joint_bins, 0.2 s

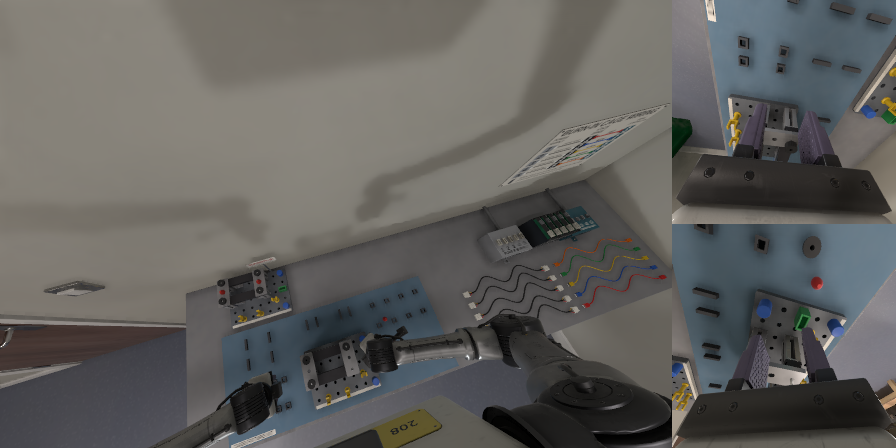R joints 4 35 -80 113 9 -78 -37, 128 -118 151, 1 0 -100, -90 -45 0, 40. L joints 9 53 -84 125 14 -73 -8, 129 214 198, 0 -1 -100, 100 0 0, 39. Torso joints 744. Base. Camera 218 -19 1011, 41 -13 -90, -30 -95 0

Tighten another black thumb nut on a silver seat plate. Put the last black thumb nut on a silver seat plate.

131 147 119 126 129 151 105 110 123 118 137 125 128 120 151 105 128 128 128 128
